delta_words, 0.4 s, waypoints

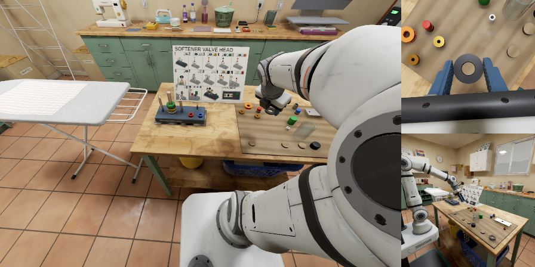R 292 364 429, 42 86 29, 59 -1 -81, 43. Base. Camera 527, 0 77 63, 100 0 0

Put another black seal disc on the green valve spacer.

R left 148 up 11 away 43 ccw 17 tipleft 1 close 10 B500500500
